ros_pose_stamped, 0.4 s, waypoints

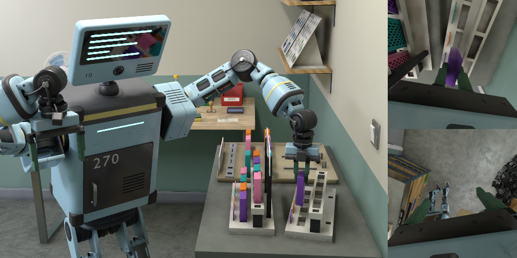R 380 -299 411, 0 -1 -100, 0 -100 1, 110. L 450 521 177, -1 1 -100, 78 63 0, 23. Base. Camera 1551 -665 833, -80 53 -28, 56 82 -3
right_pose: {position: {x: 0.3804, y: -0.2994, z: 0.4106}, orientation: {x: 1.000, y: 0.000, z: -0.001, w: 0.003}}
right_gripper: {position: 0.1100}
left_pose: {position: {x: 0.4502, y: 0.5207, z: 0.1770}, orientation: {x: -0.431, y: -0.903, z: -0.001, w: 0.005}}
left_gripper: {position: 0.0234}
base: {forward: 0.0000, left: 0.0000, turn_left: 0.000}

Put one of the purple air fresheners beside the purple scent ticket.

right_pose: {position: {x: 0.3802, y: -0.2993, z: 0.4102}, orientation: {x: 1.000, y: 0.000, z: -0.001, w: 0.003}}
left_pose: {position: {x: 0.4756, y: 0.4990, z: 0.1405}, orientation: {x: -0.436, y: -0.900, z: -0.004, w: 0.002}}
left_gripper: {position: 0.0000}
